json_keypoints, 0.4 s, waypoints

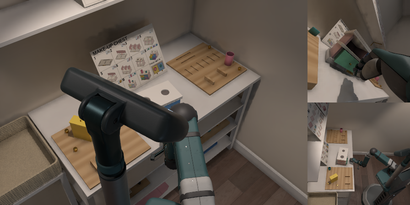R 553 365 823, 58 42 -70, 58 40 72, 0, tips 15 40 124, 21 51 126, 4 49 125. Base. Camera -277 -28 1980, 61 32 -73, 47 -88 0
{"arm": {"points": [483.0, 315.3, 906.7, 547.0, 361.2, 815.7, 558.6, 369.1, 830.0], "thumb": [14.9, 40.5, 124.2], "index": [21.1, 50.5, 125.6], "middle": [4.0, 49.2, 125.0]}, "base": [0.0, 0.0, 0.000]}

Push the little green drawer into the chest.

{"arm": {"points": [496.2, 334.3, 902.9, 563.1, 383.0, 815.4, 574.0, 390.7, 830.4], "thumb": [15.3, 44.3, 123.0], "index": [21.3, 47.3, 124.4], "middle": [4.1, 48.2, 124.4]}}
